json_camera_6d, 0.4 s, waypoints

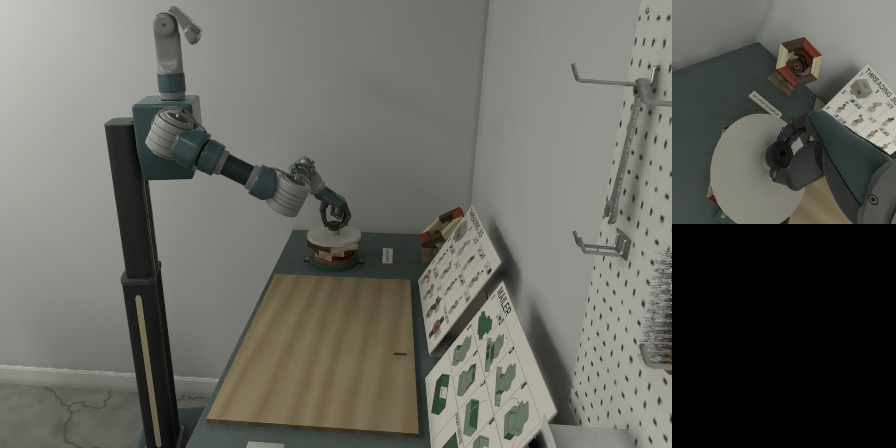R -4 -2 1858, 1 93 36, 100 0 -2, 36, tips 14 18 124, 24 70 125, 7 70 125, -10 43 56, -22 41 51. Base. Camera 1648, 0 -94 -35
{"arm": {"position": [-0.004, -0.002, 1.858], "rotation": [0.016, -0.362, 0.932, 1.000, 0.001, -0.017], "gripper": 0.036, "thumb": [0.014, 0.018, 0.124], "index": [0.024, 0.070, 0.125], "middle": [0.007, 0.070, 0.125], "ring": [-0.010, 0.043, 0.056], "little": [-0.022, 0.041, 0.051]}, "base": [0.000, 0.000, 0.000]}

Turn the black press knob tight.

{"arm": {"position": [-0.005, 0.000, 1.858], "rotation": [0.738, -0.244, 0.629, 0.675, 0.255, -0.692], "gripper": 0.022, "thumb": [0.018, 0.046, 0.117], "index": [0.022, 0.058, 0.122], "middle": [0.006, 0.056, 0.120], "ring": [-0.010, 0.043, 0.056], "little": [-0.021, 0.041, 0.052]}, "base": [0.000, -0.001, 0.000]}
